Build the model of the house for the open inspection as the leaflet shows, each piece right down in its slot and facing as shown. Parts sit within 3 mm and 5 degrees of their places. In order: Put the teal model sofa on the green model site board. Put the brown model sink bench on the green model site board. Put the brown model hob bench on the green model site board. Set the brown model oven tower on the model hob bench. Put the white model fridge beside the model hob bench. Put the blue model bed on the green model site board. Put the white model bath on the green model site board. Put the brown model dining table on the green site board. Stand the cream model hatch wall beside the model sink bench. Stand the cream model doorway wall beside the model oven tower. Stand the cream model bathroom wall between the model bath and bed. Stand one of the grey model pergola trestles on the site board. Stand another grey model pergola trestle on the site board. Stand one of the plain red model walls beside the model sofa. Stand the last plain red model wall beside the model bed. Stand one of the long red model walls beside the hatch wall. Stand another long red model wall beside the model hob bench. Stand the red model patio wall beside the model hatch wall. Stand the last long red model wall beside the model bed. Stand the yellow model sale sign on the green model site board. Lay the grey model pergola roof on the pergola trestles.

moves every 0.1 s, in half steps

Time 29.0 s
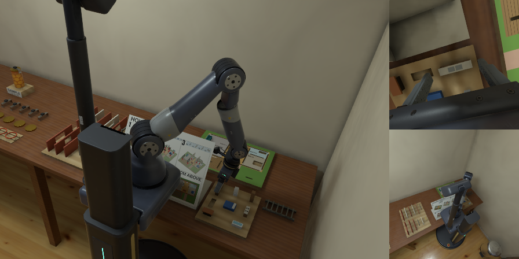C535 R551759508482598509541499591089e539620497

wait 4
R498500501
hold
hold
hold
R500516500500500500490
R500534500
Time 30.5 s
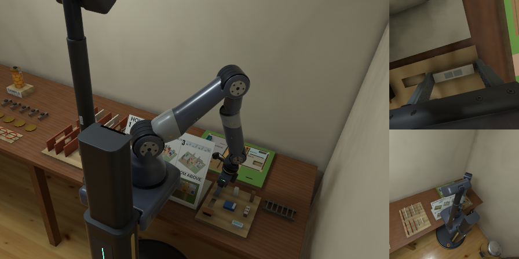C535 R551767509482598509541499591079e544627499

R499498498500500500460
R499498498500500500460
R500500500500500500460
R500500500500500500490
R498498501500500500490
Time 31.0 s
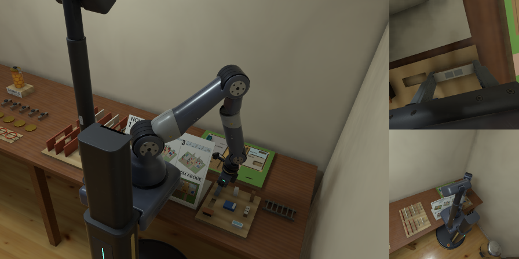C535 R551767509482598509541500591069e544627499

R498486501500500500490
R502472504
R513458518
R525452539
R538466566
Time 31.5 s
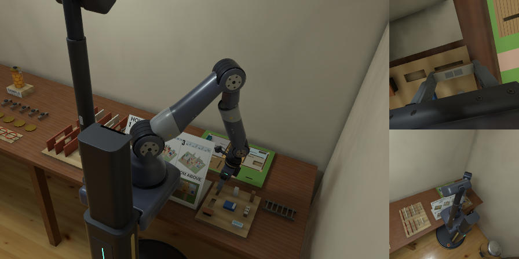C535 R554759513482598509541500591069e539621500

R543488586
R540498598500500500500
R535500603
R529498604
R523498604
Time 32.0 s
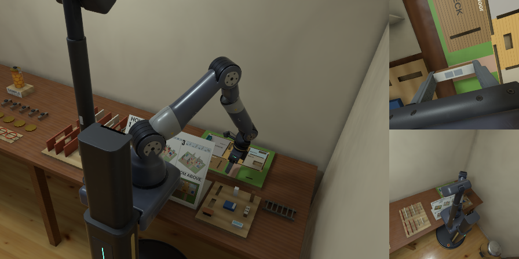C535 R565757539481598508541500591069e538627515

R517500607
R512500609
R509498608
R508498607
R510500606
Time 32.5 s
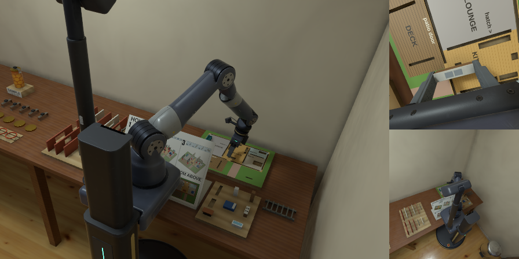C535 R569757569481598508541500591069e535636529

R511500603
R512502590
R509506571
R505512539
R502516514
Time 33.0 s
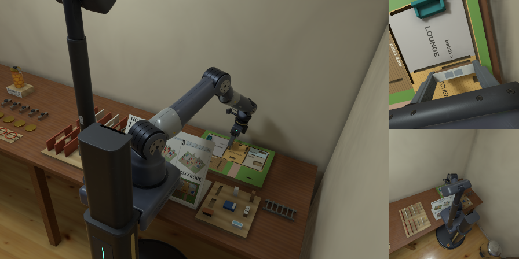C535 R571759590481598508541500591069e534649539

R501512502
hold
hold
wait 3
R500498496
hold
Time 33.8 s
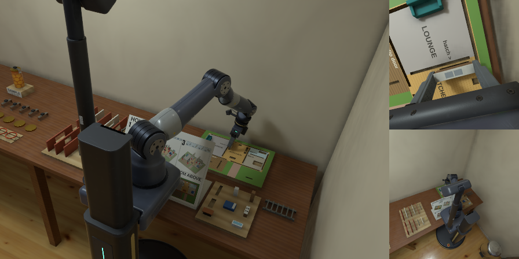C535 R572761590481598509541499591069e535650540

hold
hold
R497502499
R497508499
R497512499
R500510500
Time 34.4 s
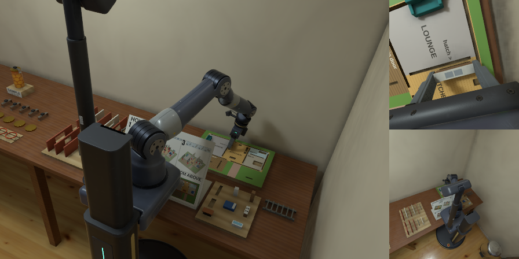C535 R572763590481598509541500591069e535651540

R500508500
R499508498
R499510498
R499510498
hold
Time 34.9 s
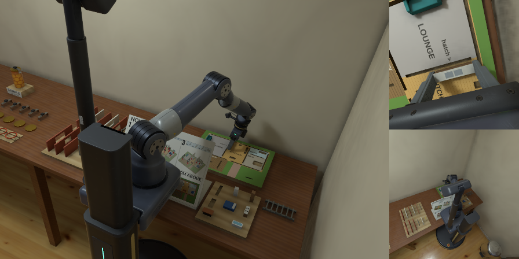C535 R572765590481598509541499591069e536653540

hold
R499502498500500500511
hold
hold
hold
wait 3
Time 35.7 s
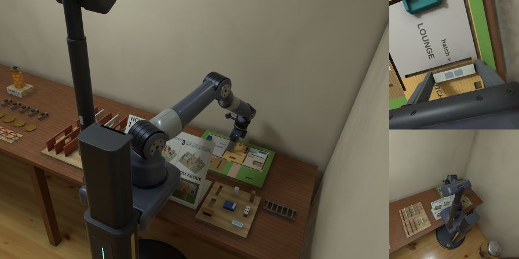C535 R572766590481598509541499591080e536653540

hold
R499492498
R499472498
R499452494499502498500
R501442469499514498500
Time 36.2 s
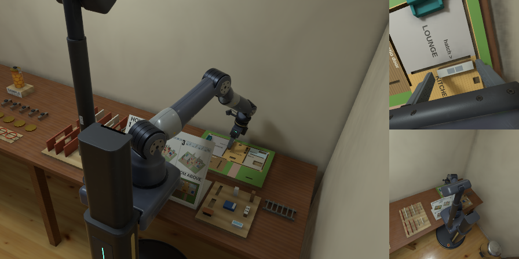C535 R572759589482598509543499590080e535649539

R503440441499524498460
R506458420498532496460
R505482413496536495460
R506496411496538495500
R506498411496538497500
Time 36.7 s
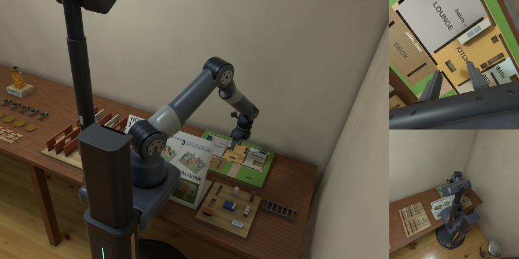C535 R573752567489599512569499572045e534632528

R506498409496538497500
R504500410496538497500
R506500409495536498500
R506498409494536496500
R506498411494538496500
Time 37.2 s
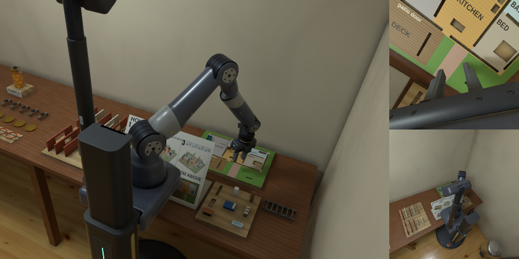C535 R575752543496599511590499543036e535624515

R506500409495538498500
R506500409495536498500
R506500409495538498500
R505498412495538498500
R504498410494538501500
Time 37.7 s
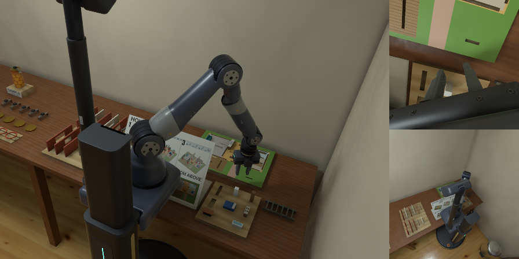C535 R576752518500600507600499509036e537620503

R503500408494538501500
R506500409494536501500
R506498411494536501500
R504498410494538501500
R503500408494538501500
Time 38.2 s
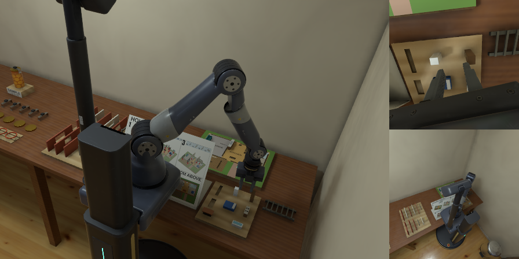C535 R577752493501600502596500473036e538618489

R505504412496536500500
R503516423496524500500
R501528437498512501500
R501530464498504501500
R499526485
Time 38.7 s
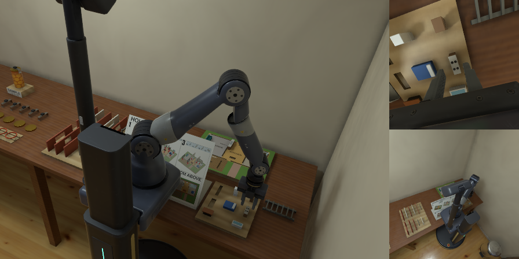C535 R578758477500600500591500459036e542622478

R499514498
hold
hold
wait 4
R499500503
hold
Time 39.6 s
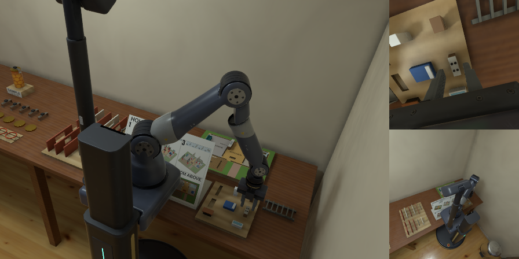C535 R578759477500600500591500459036e543623478

hold
hold
R499518498500500500490
R499534498
R500536500
R500528500
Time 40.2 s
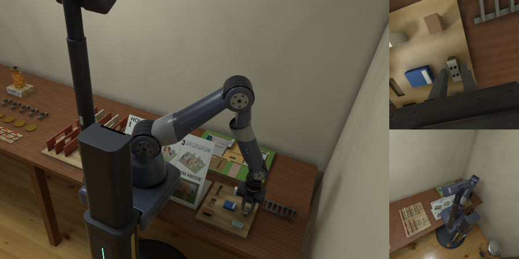C535 R578765477500600500591500459026e547627478

R500516500
R500506500
hold
R498498501500500500474
hold
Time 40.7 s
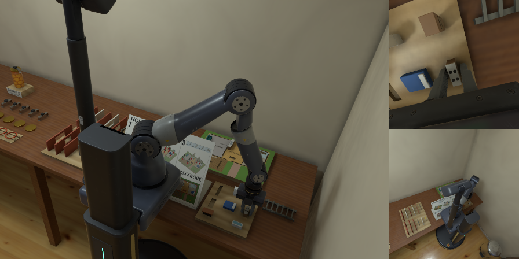C535 R578767477500600500591500459025e548629478

hold
hold
hold
R497488499
R497470499
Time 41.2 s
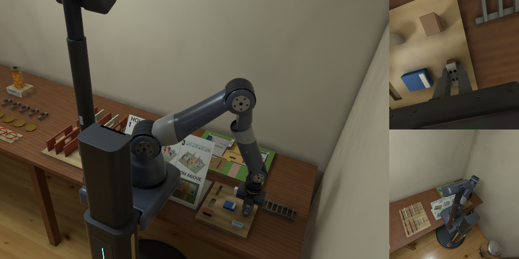C535 R578766477500600500591500459015e548629478

R498444501
R500424504
R503418525
R504426551500500500500
R508452578
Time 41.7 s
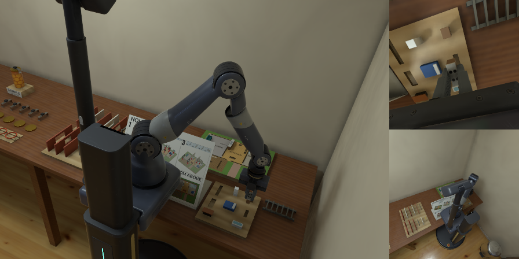C535 R579748483501600500591499459015e537616482

R510480597
R513496607
R513500607
R510500606
R510500606
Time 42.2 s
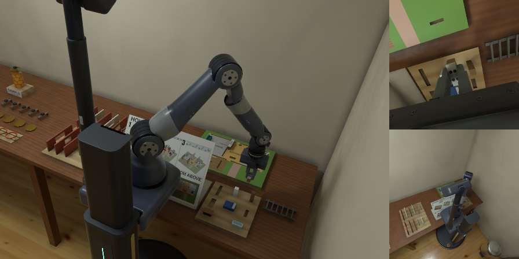C535 R582746511500600500591499459015e536617498

R512498605
R512500605
R512500605
R512500605
R512498605
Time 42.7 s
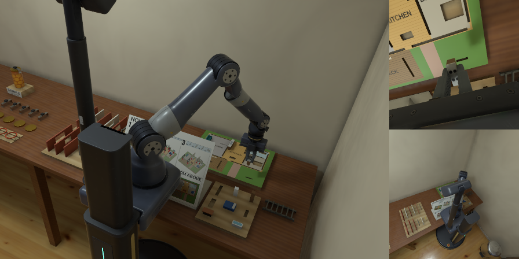C535 R586746539500600500591500459015e536624513

R513498607
R513498607
R511498603
R512498605
R512504605
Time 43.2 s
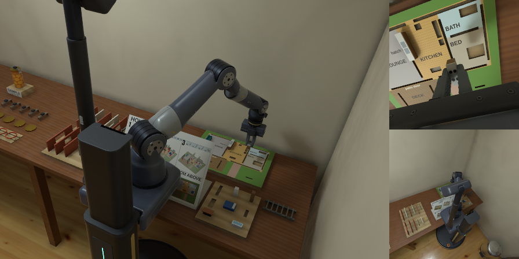C535 R590745568500600500591500459015e536635528

R512520596
R510538582
R504554547
R501560515
R500548500
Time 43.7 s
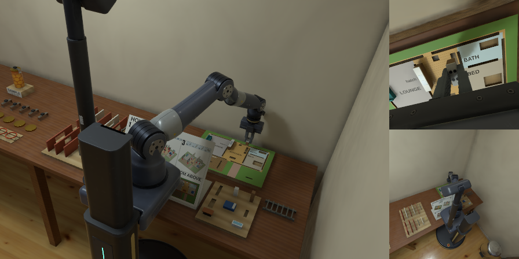C535 R592756586500600500591500459015e538653538

R499530498
R499514498
hold
hold
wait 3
R501496497
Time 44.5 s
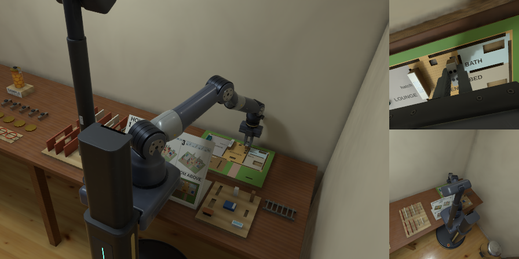C535 R592761586500600500591500459015e539656538

hold
hold
hold
R499506498
R499510498
R499512498
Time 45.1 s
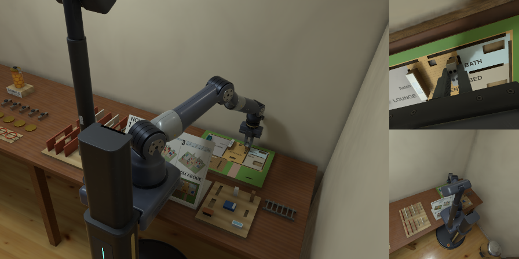C535 R593762585500600500591500459015e539657538

R499510498
R499510498
R499510498
R499510498
R499508498
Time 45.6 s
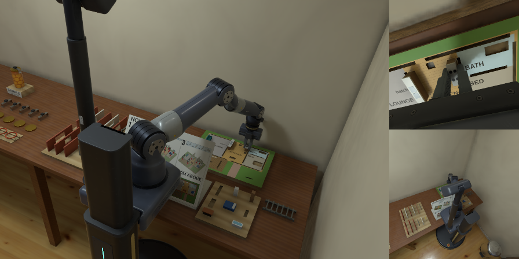C535 R593765585500600500591500459015e539659539

R499504498
hold
hold
R499502498502500499511
hold
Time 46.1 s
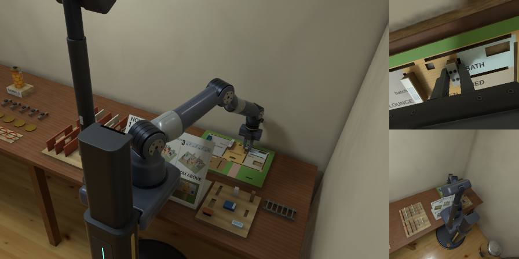C535 R593766585500600501591500459024e539660539

hold
hold
R497486499
R497468499
R498446487
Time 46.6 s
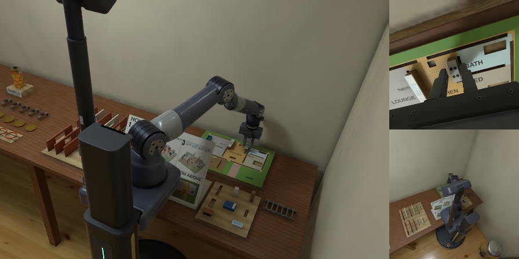C535 R593762585501600501591500459026e539657538

R497428470
R496428444498500501509
R495448418
R492472404
R492484400
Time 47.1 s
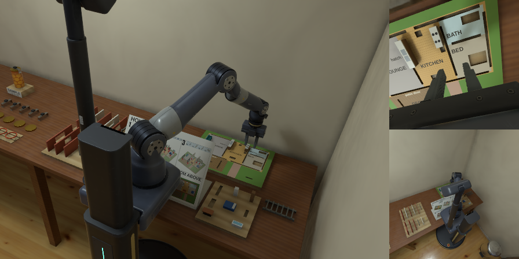C535 R591748566500600501591500459035e537638529

R493492397
R493498397
R493498397
R491498398
R492498395
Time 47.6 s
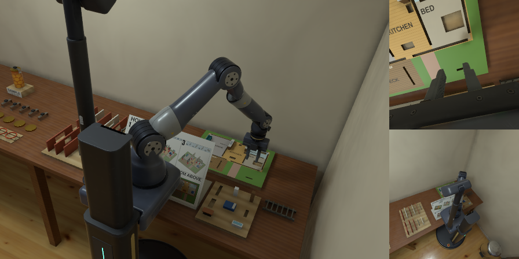C535 R589748538500600501591500459035e538627514

R493500397
R493498397
R491498398
R492498400
R492500400
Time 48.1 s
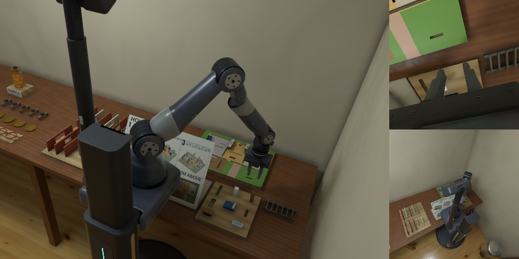C535 R587748510501600501591500459035e539621499

R495502410
R494504423
R495508447
R496514473
R499514489
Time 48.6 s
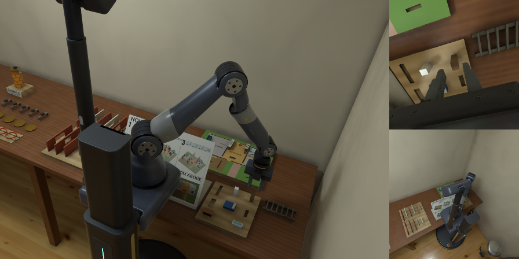C535 R586750495500600500591500459035e540620490

R500506496
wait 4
R498500501
hold
R498500501
hold
hold
R498512501
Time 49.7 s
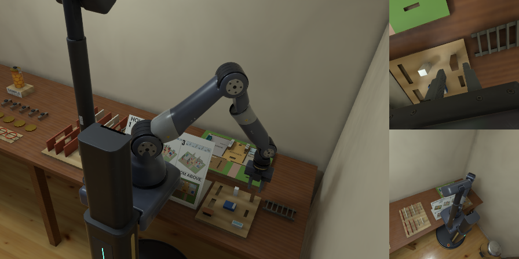C535 R586751495500600500591500459035e541621489

R498526501500500500490
R500536500
R500538500
R498530501
R498520501
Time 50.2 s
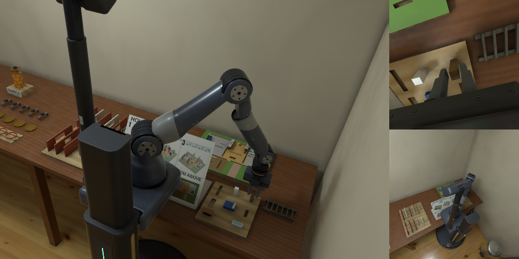C535 R586760496500600500591500459025e546627490

hold
R499502498
hold
R500500500500500500475
hold
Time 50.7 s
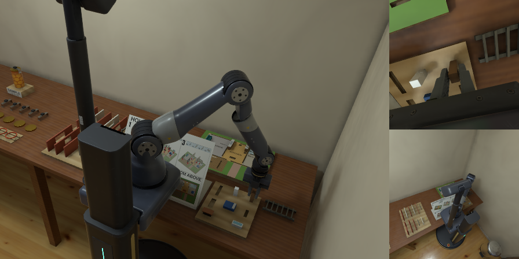C535 R586761495500600500591500459016e546628490

R498498501
hold
hold
hold
R499492498
R499480498
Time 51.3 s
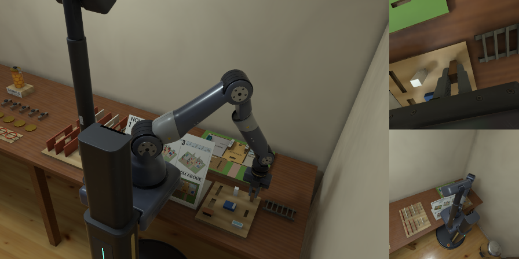C535 R586760495500600500591500459014e546627490

R499464512
R498448534
R500448562
R500466589
R500486602
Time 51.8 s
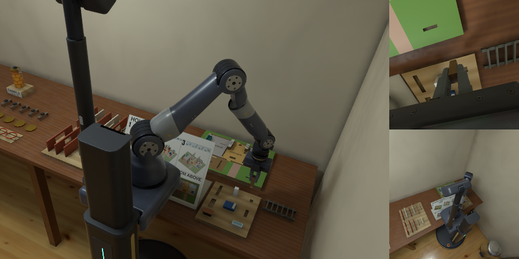C535 R587749511500600500591500459014e540621497

R501496606
R503498609
R500500608
R501498606
R501500606
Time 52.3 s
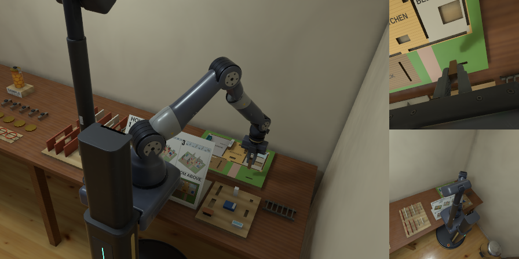C535 R588749540500600500591500459014e538626513

R502500607
R500500608
R501498606
R502500603
R502506592
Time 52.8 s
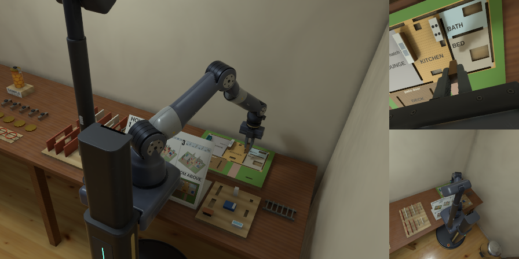C535 R589750569500600500591500459014e537636528

R501514572
R500518547
R500522520
R500518504
hold
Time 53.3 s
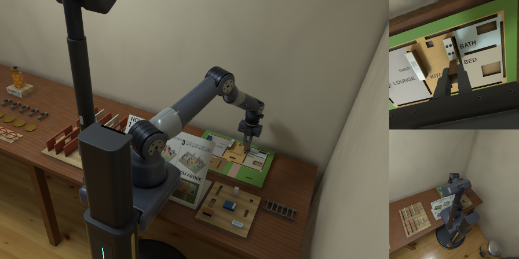C535 R589755578500600500591500459014e537645534

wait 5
R498498496
hold
hold
hold
R500504500501500497500
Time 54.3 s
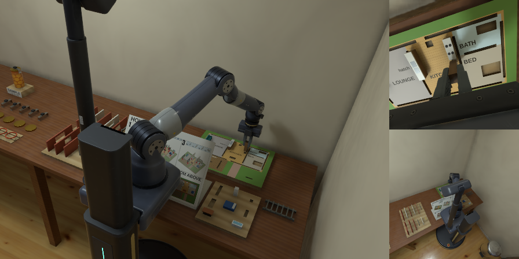C535 R589755577500600500591500459014e537645534

R501510502
R500512500
R499510498
R499508498
R499508498
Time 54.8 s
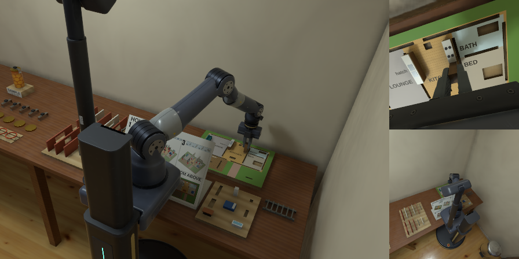C535 R589758578501600501591499459014e537647535

R499510498
R499510498
hold
hold
R499500498500500500511
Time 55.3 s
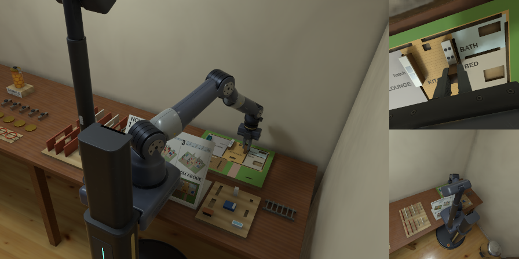C535 R589760578501600501591499459014e538648535

hold
hold
hold
R499494498
R499476498
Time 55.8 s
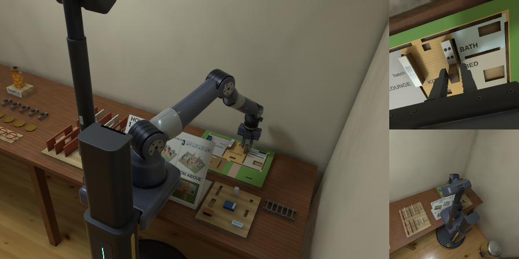C535 R589759578501600500591499459025e538648535

R498454496
R494434483
R489430463501500502513
R482450433
R474478408
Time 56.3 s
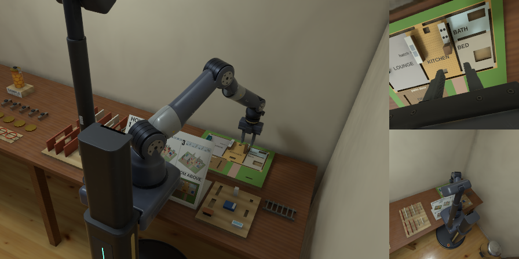C535 R587745567501600501591500459038e534634529

R473494396
R472498394
R471500392
R472498394
R472498394
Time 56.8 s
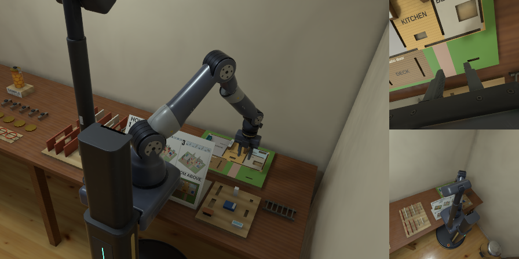C535 R579745539501600501591500459038e532621514

R470498395
R471500396
R473500396
R474502397
R474508404
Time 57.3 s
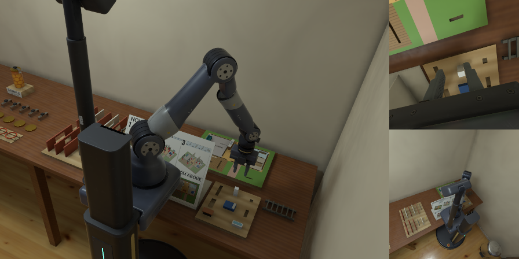C535 R571745511501600501591500459038e531613500

R480526430
R489540459
R494540483
R497530495
R500514500497500499500
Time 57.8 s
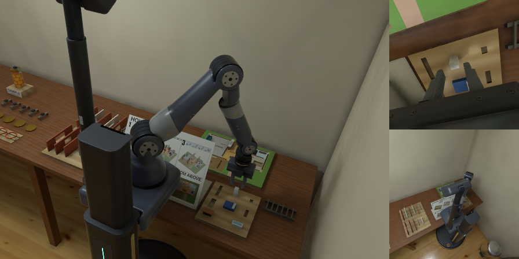C535 R569754503500600501591500459038e536617495

hold
hold
hold
R500520500500500500490
R500540500
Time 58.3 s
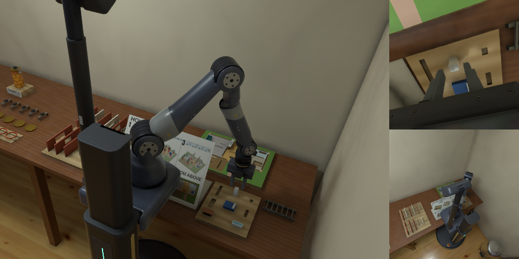C535 R569757503501600500591499459033e538619496

R498542501
R498532501
R500518500
hold
hold
